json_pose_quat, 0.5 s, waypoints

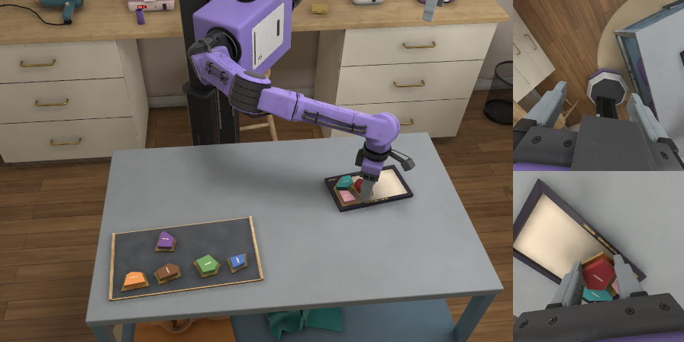R 596 -281 49, 0 0 -100, 15 -99 0, 46. L 552 211 340, 0 0 -100, 1 -100 0, 94. Base. Camera 821 -1256 1078, -36 60 -71, 86 51 0
{"right": {"position": [0.596, -0.281, 0.049], "rotation": [0.001, -0.997, -0.075, 0.000], "gripper": 0.046}, "left": {"position": [0.552, 0.211, 0.340], "rotation": [0.000, -1.000, -0.004, -0.002], "gripper": 0.094}, "base": [0.000, 0.000, 0.000]}

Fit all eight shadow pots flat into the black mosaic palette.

{"right": {"position": [0.596, -0.283, 0.034], "gripper": 0.039}, "left": {"position": [0.551, 0.211, 0.340], "rotation": [0.000, -1.000, -0.004, -0.001]}}
